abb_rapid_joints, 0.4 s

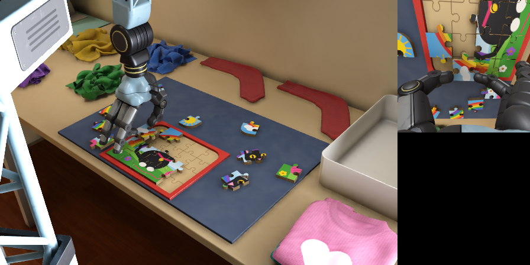R joints 12 76 9 103 -71 9 -86, 605 -42 798, -2 1 -100, -84 54 2, 41, tips 0 -33 158, 30 115 164, 0 31 160, -30 115 164. Torso joints 808. Camera -423 -435 1520, 81 18 -56, 19 -98 -4
MoveAbsJ [12.4,75.7,8.6,103.0,-71.5,8.6,-86.3], vmax, fine, tool0;
g_MoveTo 40.6;
Set_thumb [0.0,-32.9,157.9];
Set_index [30.3,115.3,164.3];
Set_middle [0.0,31.0,160.3];
Set_ring [-30.3,114.7,164.4];
Set_torso [808.0];

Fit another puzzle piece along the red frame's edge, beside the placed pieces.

MoveAbsJ [12.5,75.9,8.7,102.9,-74.3,8.4,-83.7], vmax, fine, tool0;
g_MoveTo 25.6;
Set_thumb [0.0,-31.4,157.1];
Set_index [30.3,115.0,164.6];
Set_middle [0.0,28.6,159.3];
Set_ring [-30.3,115.7,164.4];
